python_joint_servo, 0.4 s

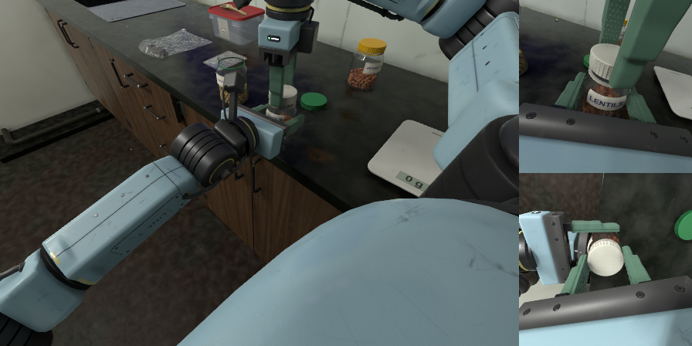R joints 93 78 -72 120 -79 108 -159, 338 -374 135, 0 0 -100, 38 -92 0, 50. L joints 60 -17 -80 77 -139 23 17, 337 -383 82, 13 -97 -20, -99 -13 1, 59. Torso joints 193. Camera 77 -56 364, 48 -48 -74, -71 -71 0
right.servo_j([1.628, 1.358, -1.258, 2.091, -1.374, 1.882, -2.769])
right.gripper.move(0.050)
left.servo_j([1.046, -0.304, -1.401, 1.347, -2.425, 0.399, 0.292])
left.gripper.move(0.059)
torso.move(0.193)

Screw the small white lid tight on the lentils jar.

right.servo_j([1.620, 1.362, -1.257, 2.096, -1.383, 1.876, -2.571])
right.gripper.move(0.040)
left.servo_j([1.043, -0.301, -1.400, 1.353, -2.431, 0.399, 0.293])
left.gripper.move(0.049)
